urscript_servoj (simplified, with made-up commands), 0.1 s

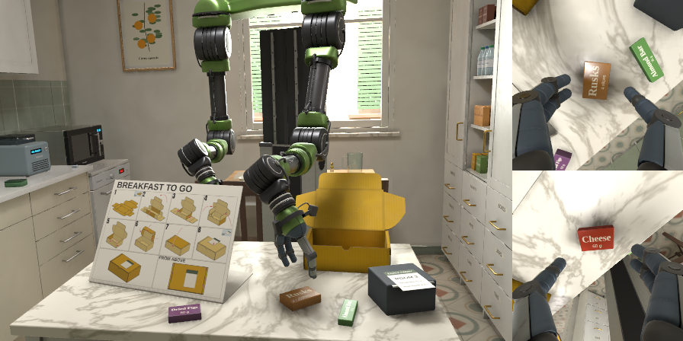R joints -20 -12 109 34 -75 133, 365 -40 958, -13 5 -99, -39 -92 0, 95, tips 0 -56 146, 12 56 147, -12 55 147. L joints 6 19 73 -40 -78 -126, 568 356 958, -21 11 -97, 49 87 -1, 77, tips 0 48 146, 12 -46 147, -12 -46 147. Torso joints 806. Base. Camera 1497 809 1381, -84 -51 -18, -51 86 -4
right: servoj([-0.3497, -0.2092, 1.9095, 0.5962, -1.3128, 2.3288])
right: rq_move(64)
right: set_thumb([0.000, -0.056, 0.146])
right: set_index([0.012, 0.056, 0.147])
right: set_middle([-0.012, 0.055, 0.147])
left: servoj([0.0971, 0.3284, 1.2676, -0.6926, -1.3660, -2.2066])
left: rq_move(99)
left: set_thumb([0.000, 0.048, 0.146])
left: set_index([0.012, -0.046, 0.147])
left: set_middle([-0.012, -0.046, 0.147])
set_torso([0.806])
set_base([0.000, 0.000, 0.0000])

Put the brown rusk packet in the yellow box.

right: servoj([-0.3512, -0.2110, 1.7939, 0.6166, -1.2091, 2.2573])
right: set_thumb([0.000, -0.056, 0.145])
right: set_index([0.012, 0.055, 0.147])
right: set_middle([-0.012, 0.056, 0.147])
left: servoj([0.0944, 0.3402, 1.1360, -0.7116, -1.2689, -2.1184])
left: set_thumb([0.000, 0.048, 0.145])
left: set_index([0.012, -0.047, 0.147])
set_base([0.000, 0.000, -0.0002])
